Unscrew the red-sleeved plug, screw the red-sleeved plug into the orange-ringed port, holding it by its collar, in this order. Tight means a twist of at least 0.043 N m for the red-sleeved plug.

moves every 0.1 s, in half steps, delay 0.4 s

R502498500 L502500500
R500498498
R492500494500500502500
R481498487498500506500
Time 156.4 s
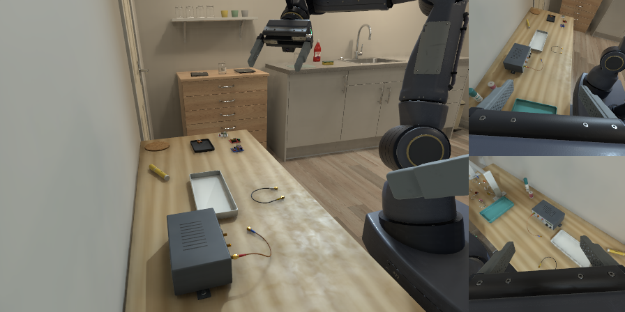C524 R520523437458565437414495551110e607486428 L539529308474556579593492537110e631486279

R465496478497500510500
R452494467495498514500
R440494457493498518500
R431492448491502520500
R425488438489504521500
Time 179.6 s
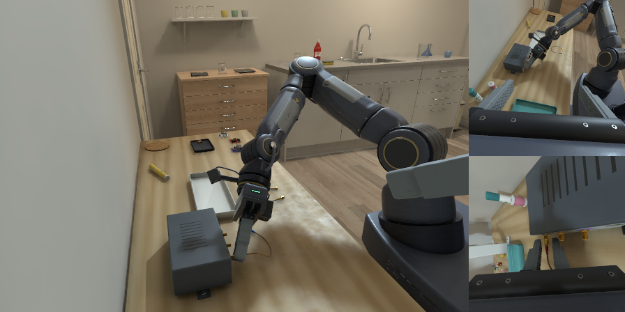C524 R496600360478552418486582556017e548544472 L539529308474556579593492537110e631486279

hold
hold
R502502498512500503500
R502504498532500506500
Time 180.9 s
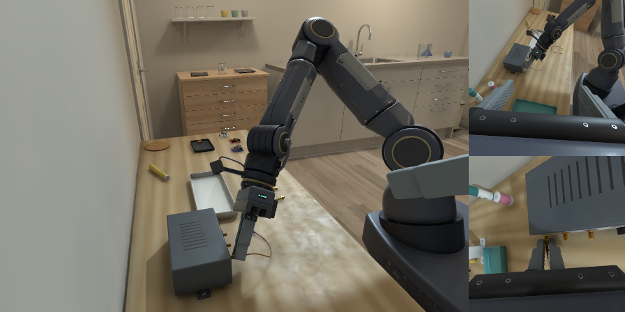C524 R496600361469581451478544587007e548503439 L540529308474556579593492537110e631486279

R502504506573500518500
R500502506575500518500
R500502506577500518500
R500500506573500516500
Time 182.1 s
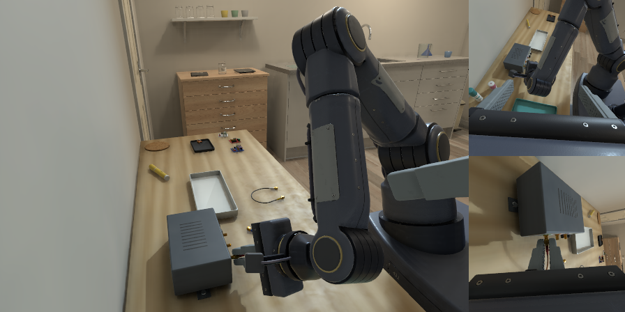C524 R495600363440547565488415551007e534512374 L539529307474556579593492537110e631486279

hold
R502500500482500495500
R502502500462500490500
R502500502447500487500
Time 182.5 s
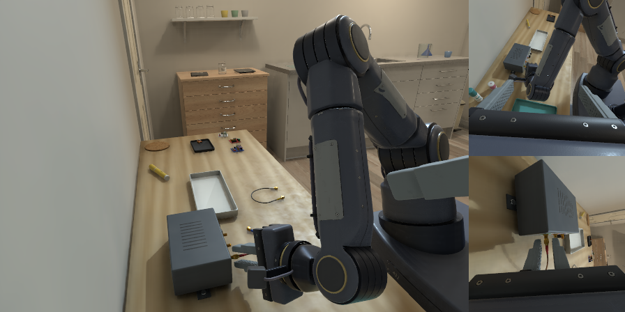C524 R495600363440545566488413549017e534512374 L539529308474556579593492537110e631486279

R502502500435500485500
R502502498427500484500e525458634
R502502498423500482500
R502500498423500482500
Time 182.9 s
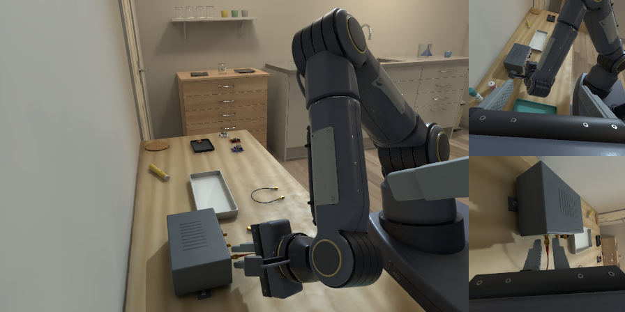C524 R495600363442559557484424563017e535506385 L539529307474556579593492537110e631486279

R504500496423498482500
R504500496423498480500
R504500496423500480500
R502498496433500484500
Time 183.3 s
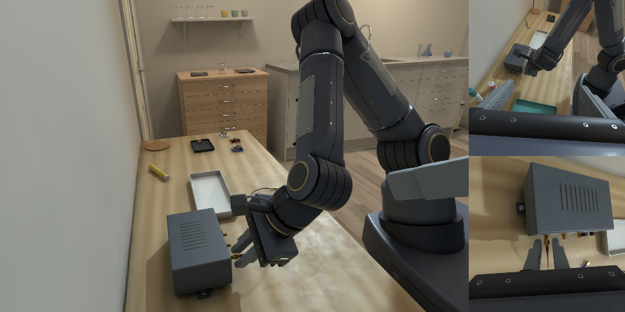C524 R495601362453586516477470592017e542499413 L539529308474556579593492537110e631486279

R500498496443500487500
R500500496449500487500
R500500498447500487500
R502498498443500487500
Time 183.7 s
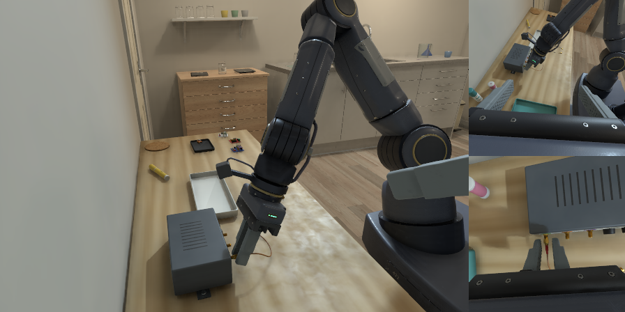C524 R496601361465588467477526594017e549500433 L539529308474556579593492537110e631486279

R502496500441500487500
R502496498445500489500
R502496498456500492483
R502498500476500495500
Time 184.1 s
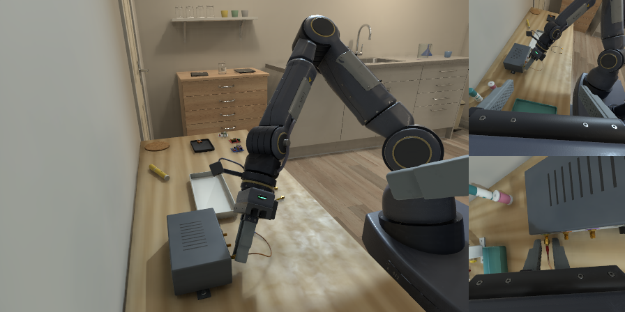C524 R496601360474571435481562576017e546522459 L539529308474556579593492537110e631486279

R502498500492500498500
hold
R502500498
hold
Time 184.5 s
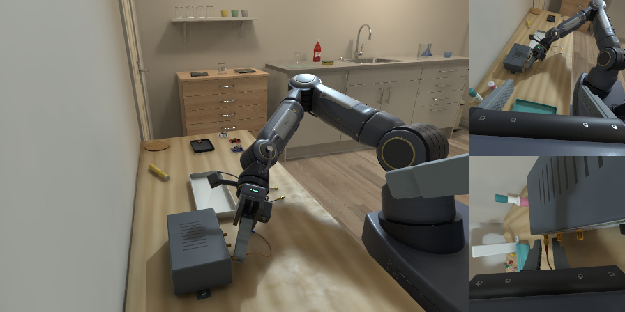C524 R496600361478546414487586549017e550553475 L539529308474556579593492537110e631486279

R502502498508500502500
R502504498528500505500
R502504500548500511500e478348433
R502506500557498513500
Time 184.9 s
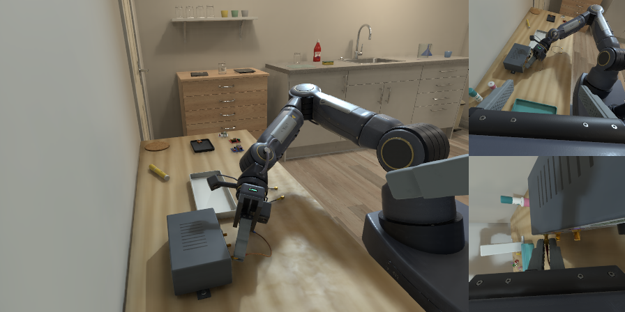C524 R496600361478545413488587548007e550554475 L539529308474556579593492537110e631486279

R502508500559498513500
R502506502557500511500
R502506502553500511500
R502504502552500511500
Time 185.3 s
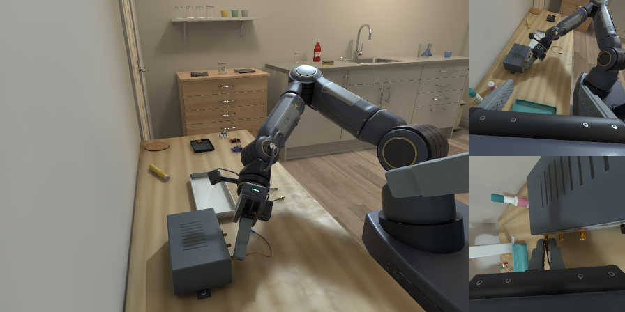C524 R496600361475563426483572567007e546526462 L540529308474556579593492537110e630486279

R502504504553500513500
R502504504563498513500
R502504504569500516500
R500504506573500518500
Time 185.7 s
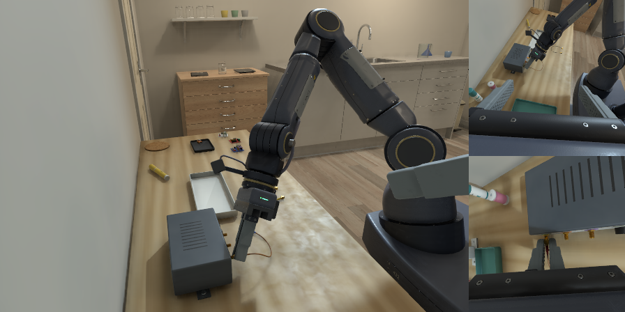C524 R496600361467584457477538590007e548501435 L540529308474556579593492537110e631486279

R500502506575498518500
R500500506575498518500
R500500506573500518500
R500500506571500516500
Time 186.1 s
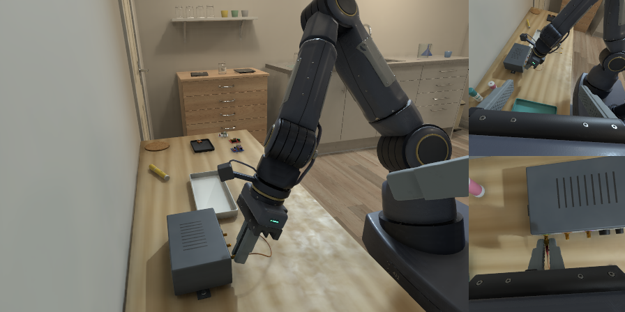C524 R495600362457590499476490597007e543498415 L539529308474556579593492537110e631486279

R500498506565500515500
R500498506557500513510
R500498504538500508500
R500500504518500503500
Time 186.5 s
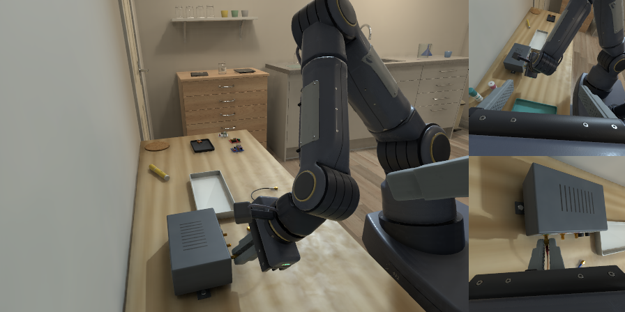C524 R495600363445570545481437576007e535505388 L539529307474556579593492537110e631486279

R500500504
hold
hold
hold
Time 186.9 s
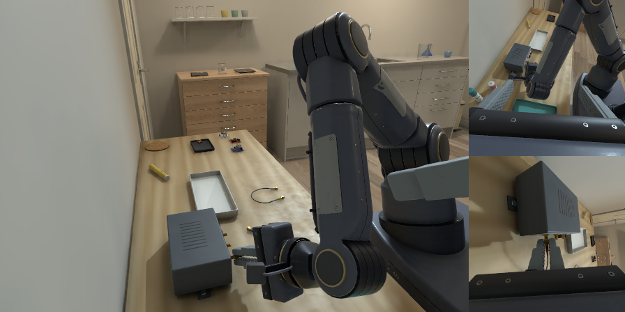C524 R495600363440546566488414549007e534512373 L539529307474556579593492537110e631486279

hold
R502500500478498497500
R502502500454498492500
R502502502441500487500
R502502500435500483500
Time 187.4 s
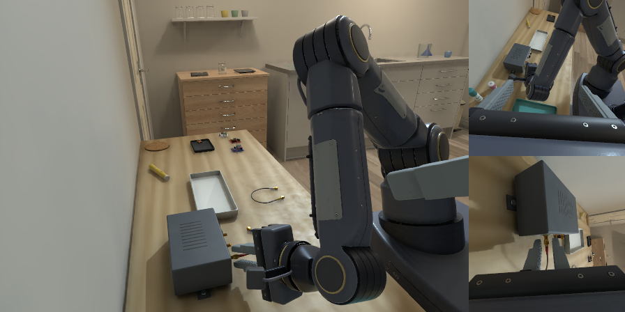C524 R495600363440545566488413548017e534512374 L539529308474556579593492537110e631486279

R502502498427500482500e527460634
R504500498423500482500
R504500496423500480500
R504500496423500480500
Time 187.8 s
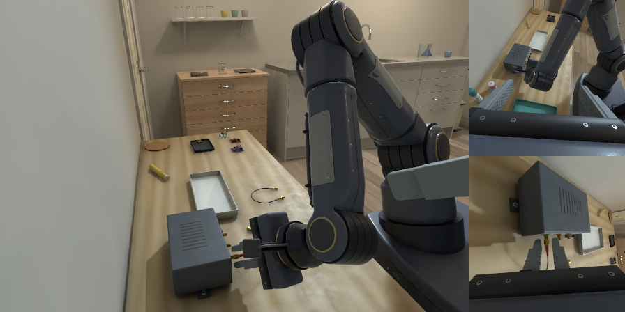C524 R495601363444568547482435573017e536503393 L539529308474556579593492537110e631486279

R504500496423498480500
R504500494425498482500
R500498496433500484500
R500498498443500487500
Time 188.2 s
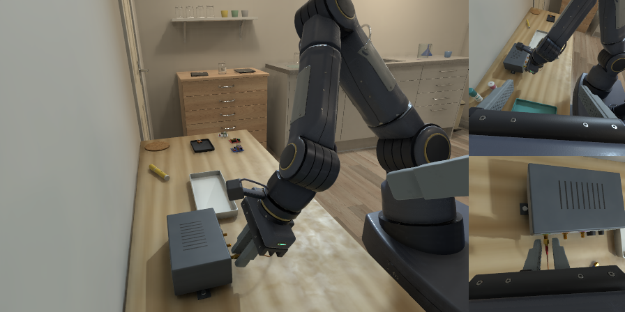C524 R496601362456590501476487596017e545497420 L539529308474556579593492537110e631486279

R502500498449500487500
R502500496447500487500
R502498496443500487500
R500496500443500487500
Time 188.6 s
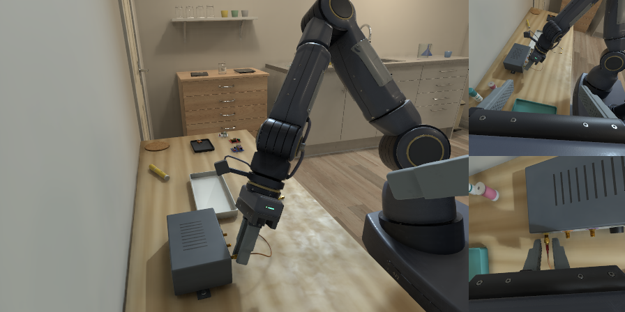C524 R496601361468584456477538590017e548504440 L539529308474556579593492537110e631486279

R500496500445500487500
R502496500458500490483
R502498498480500495500
R504500498494500500500
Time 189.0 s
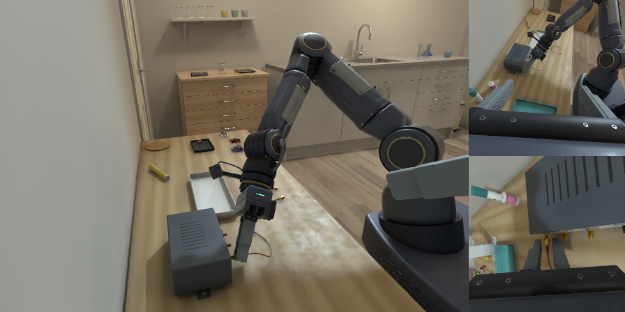C524 R496600360475563426483572567017e547534467 L539529308474556579593492537110e631486279

R504500496
hold
hold
R502500500512500503500
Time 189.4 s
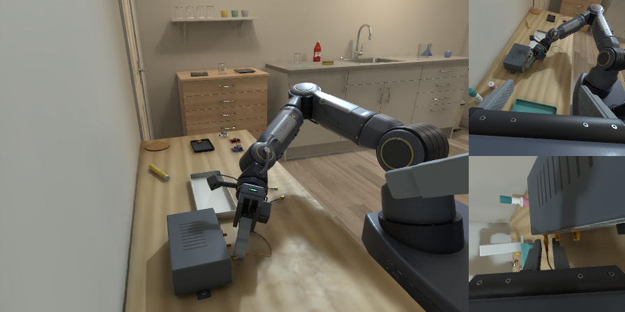C524 R496600361478545413488587548017e550554475 L539529308474556579593492537110e631486279

R504502500534500508500
R504504500550500511500e478338427
R504506500557498511500
R504506500559498513500
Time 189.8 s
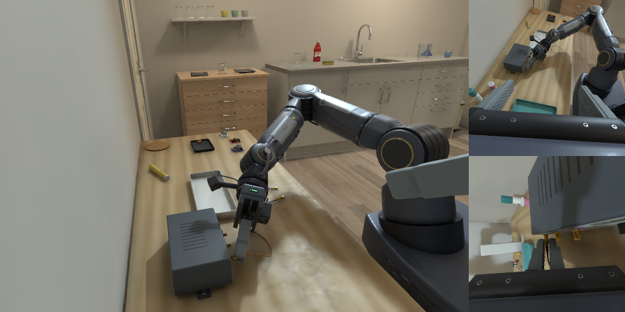C524 R496600360478545413488587548007e549551474 L539529308474556579593492537110e631486279

R504504502555498513500
R504504502552500511500
R504504502552500511500
R504504504555498513500
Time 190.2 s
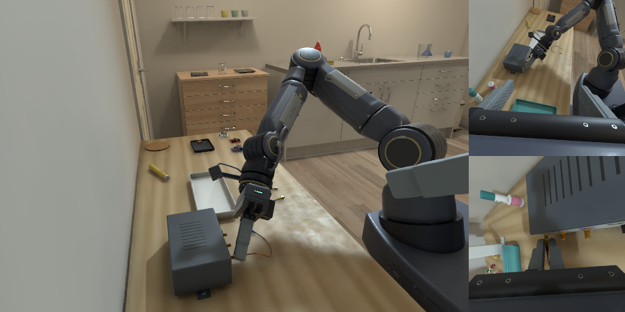C524 R496600361473571435481562576007e546514452 L540529308474556579593492537110e630486279

R502502504561498513500
R502502504569500516500e462500416
R502502504573500518500
R500500504573500518500
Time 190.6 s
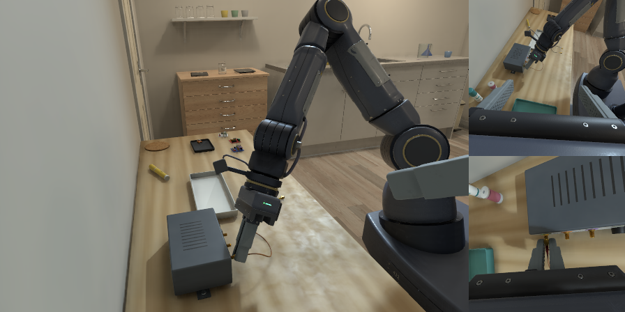C524 R496601361465587467476526594007e549498428 L539529308474556579593492537110e630486279

R500500506575500518500
R500498506573498516500
R500498504573498516500
R502498504565500515500
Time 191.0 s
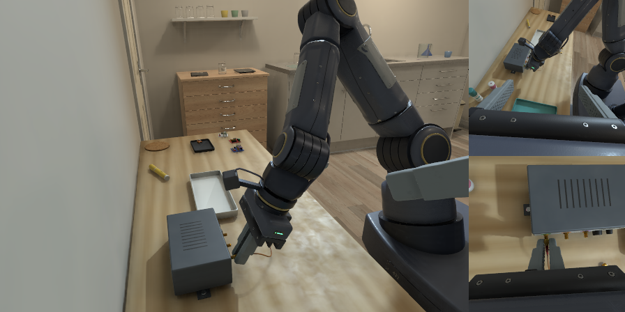C524 R495601362453587514477473593007e540499408 L539529308474556579593492537110e631486279

R502496504553500513510
R502498502532498508500
R502498502514498503500
R502500502502500500500
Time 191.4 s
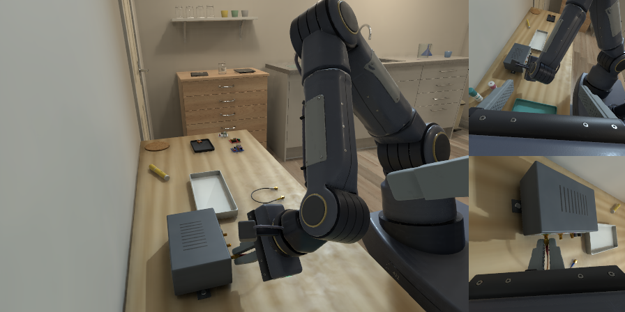C524 R495600363442560555484426565007e534508381 L539529308474556579593492537110e631486279

hold
R500502500482500495500
R500502500460500490500
R502500500445500487500
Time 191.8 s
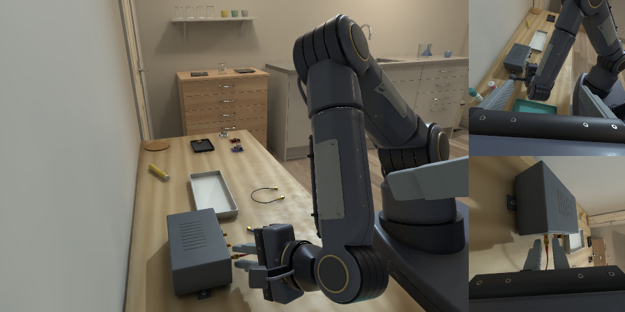C524 R495600363439545566488413548017e534512374 L540529308474556579593492537110e631486279

R502502500435500485500
R502502498427500482500
R502502498423500482500
R504500496423500482500
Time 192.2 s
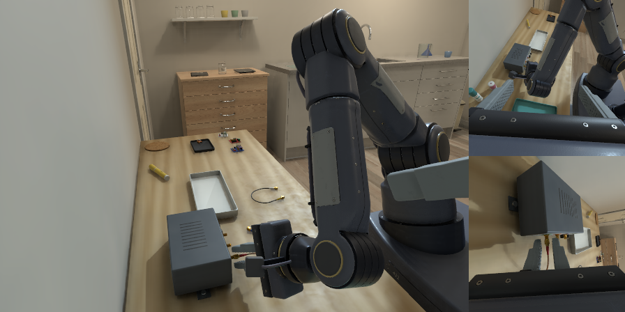C524 R495600363442559556484424563017e535506385 L539529307474556579593492537110e631486279

R504500496423500480500
R504500496421498480500
R504500496423498482500
R502498496431500484500
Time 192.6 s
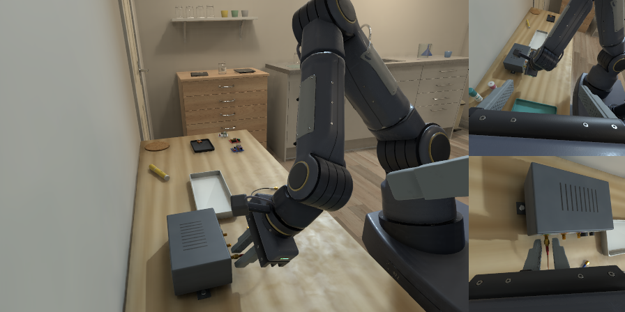C524 R495601362452586517477469592017e542498412 L539529308474556579593492537110e631486279

R500498496443500487500
R500500498449500487500
R502500498447500487500
R502498498443500487500
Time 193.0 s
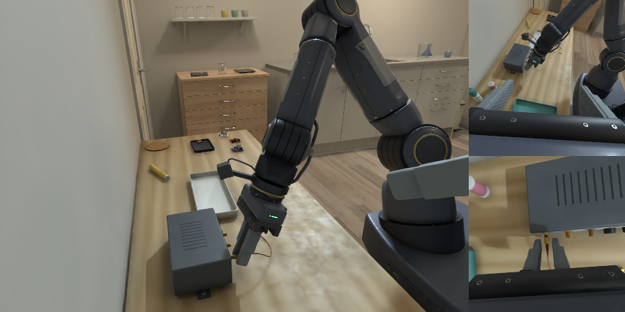C524 R496601361465588467476526594017e549499433 L539529308474556579593492537110e631486279

R500496498441500487500
R500494500443500487500
R500496500454500490483e522674573
R502498498476500495500
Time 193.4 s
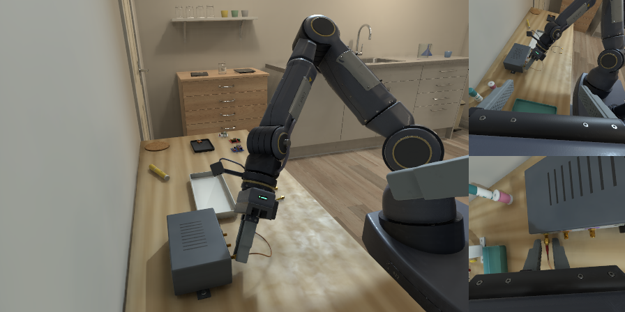C524 R496601360473571435481562576017e546522459 L539529308474556579593492537110e631486279

hold
hold
R502500500500500500500
hold
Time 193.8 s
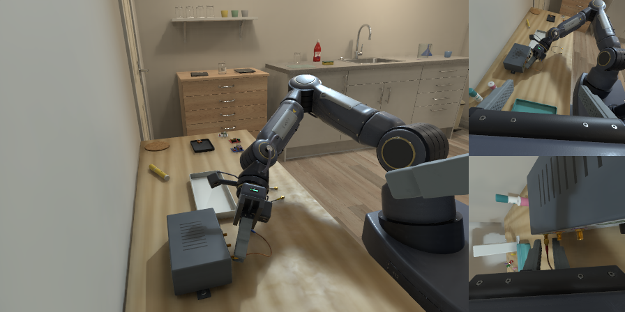C524 R496600361478546414488586549017e550554475 L539529308474556579593492537110e631486279

R504500500508500502500
R504502500528500505500
R504504500546500510500
R504506500557498513500e483316397
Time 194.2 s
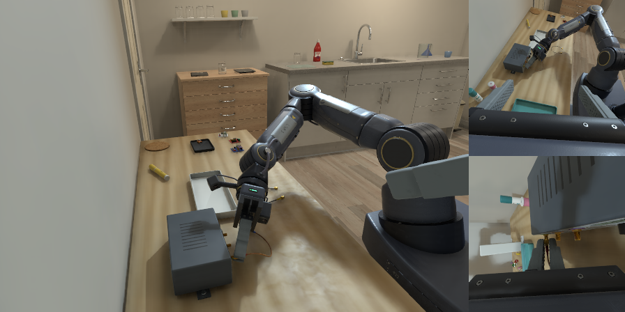C524 R496600360478545413488587548007e550555475 L539529308474556579593492537110e631486279

R504506500559498513500
R504504502557500511500
R504504502553500511500
R504504502550498511500
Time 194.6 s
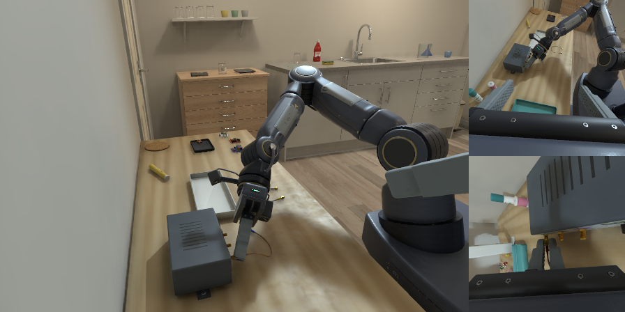C524 R496600361475562426483572567007e546525462 L539529308474556579593492537110e630486279

R504504502555498513500e499454406
R502502504561500513500
R502502504567500516500
R502502506573498518500
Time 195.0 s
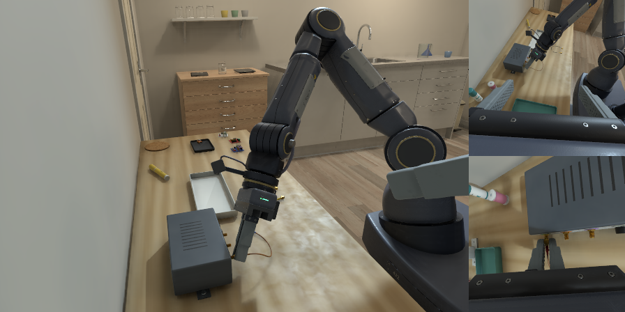C524 R496601361467584457477538590007e549500434 L540529308474556579593492537110e631486279

R502500506575498518500
R502500506575500518500
R502498504573500518500
R502498504571500516500
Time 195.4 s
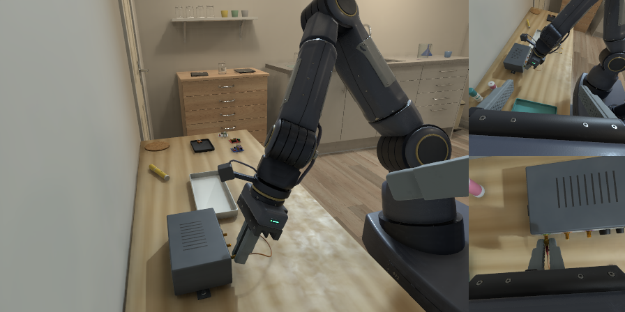C524 R495601362457590499476490596007e544498415 L539529308474556579593492537110e631486279

R502498504565500515500
R502496504559500513510
R502498504538498508500
R502498502516498503500
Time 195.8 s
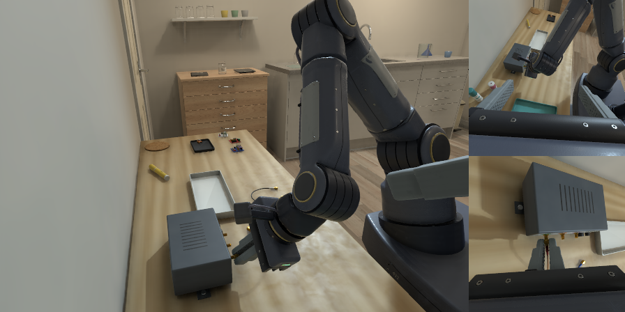C524 R495600363445571544481438576007e536505389 L539529307474556579593492537110e631486279

hold
R502500502500500500500
hold
hold
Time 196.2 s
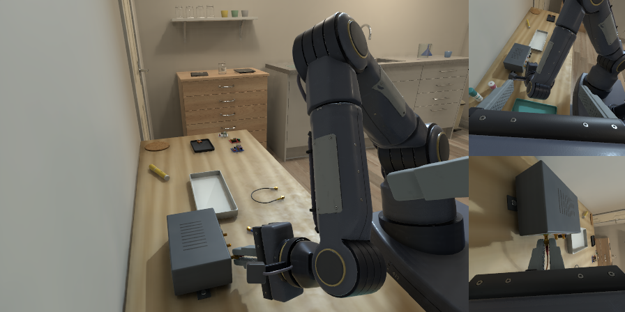C524 R495600363440546565488414549017e534512374 L539529307474556579593492537110e631486279

R500498502496500500500
R500500500478500495500
R502502500458500490500
R502502500443500487500
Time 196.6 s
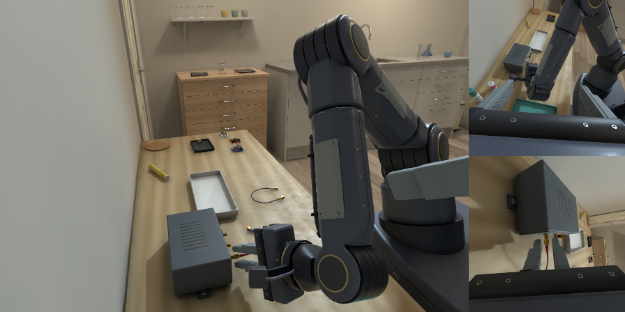C524 R495600363439545565488413548017e534512374 L539529308474556579593492537110e631486279

R502502500435500485500
R502502498427500482500
R502500498423500482500
R502500498423500480500
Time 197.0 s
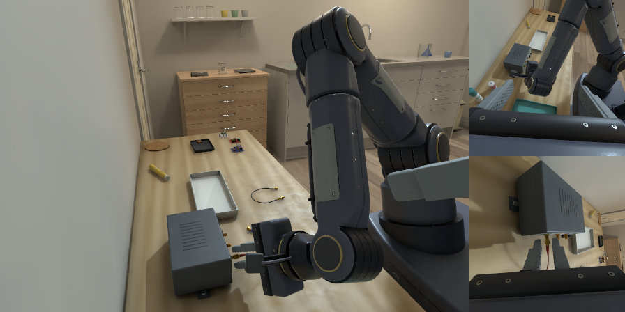C524 R495600363442561554483426565017e535506387 L539529307474556579593492537110e631486279

R502500496423500480500e544488615
R504500494423500480500
R504500494425498482500
R502498496433500484500
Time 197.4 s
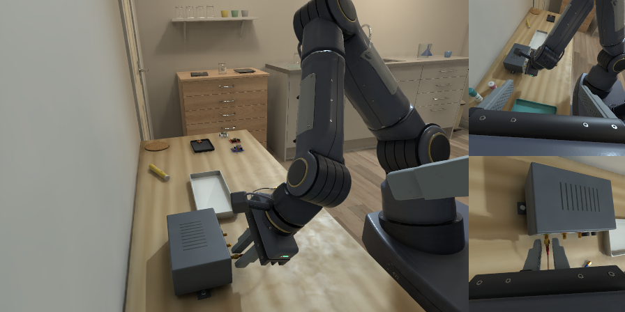C524 R495601362453587514477472593017e543498413 L539529308474556579593492537110e631486279

R500498498443500487500
R500500498448500489500
R500500498447500487500
R502498498443500487500
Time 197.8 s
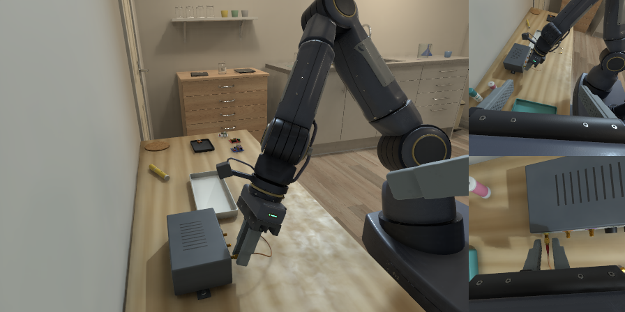C524 R496601361466587465476528593017e549500434 L539529308474556579593492537110e631486279

R502496500441500487500
R502494498445500487500
R500496498458500492483
R502498498480500497500
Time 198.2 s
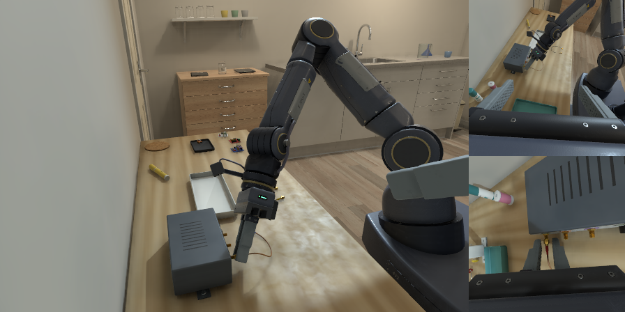C524 R496601360474570434481564575017e546524461 L539529308474556579593492537110e631486279

hold
hold
hold
hold
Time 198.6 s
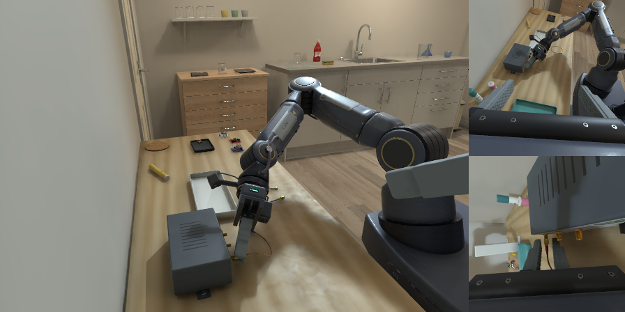C524 R496600361478545414487586549017e550554475 L539529308474556579593492537110e631486279

R502500500
hold
R502500500512500503500
R502502500532500506500e482398463
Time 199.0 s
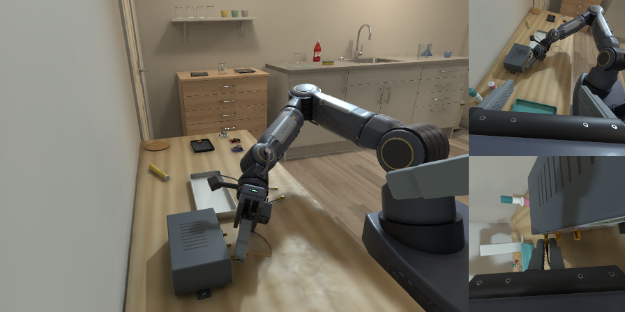C524 R496600360478545413487587548007e550554475 L539529308474556579593492537110e631486279

R502504500550500511500
R502506502559498513500e484320393
R502506502561498513500
R502504502557500513500
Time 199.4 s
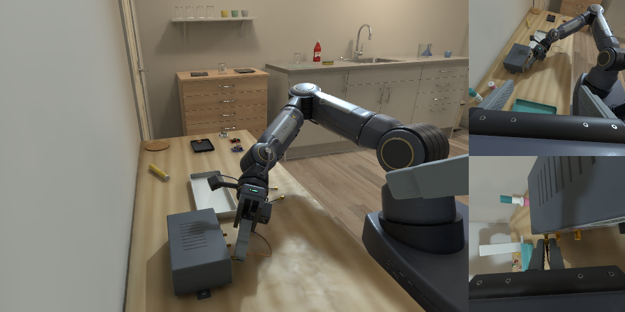C524 R496600360477550416486583553007e548544471 L539529308474556579593492537110e631486279

R502504502553500513500
R502504504555498513500e504438396
R502502504561498513500
R502502504567500516500
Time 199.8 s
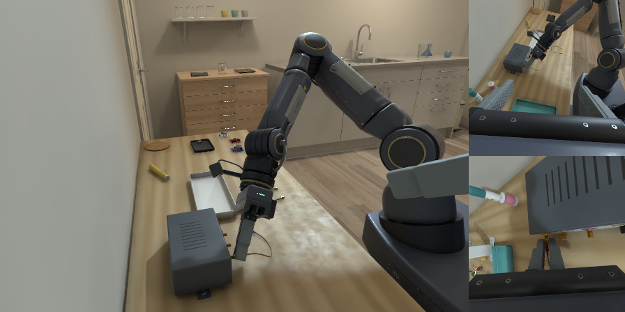C524 R496601361471577444479552583007e547508445 L540529308474556579593492537110e630486279

R502502504571500518500
R500500506573498518500
R500500506577498518500
R500498504575500518500
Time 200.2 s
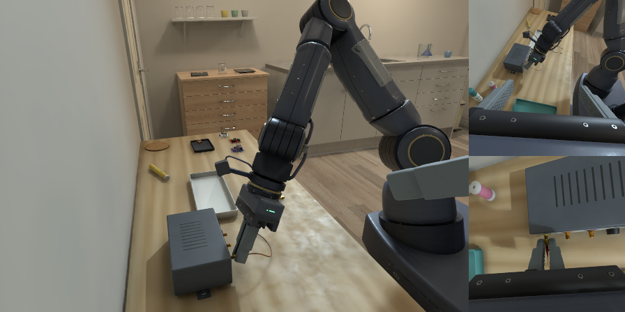C524 R496601362461590482476509597007e546498424 L539529308474556579593492537110e631486279

R500498504573500518500
R500496504567498516500e470550384
R500496504559498513500
R500496502546500510510
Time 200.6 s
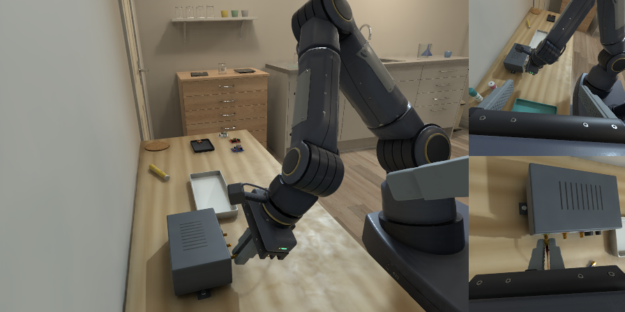C524 R495601362449580531479454586007e536503399 L539529308474556579593492537110e631486279

R502498502526500505500
hold
R502502502500498500500
R502502502492500500500
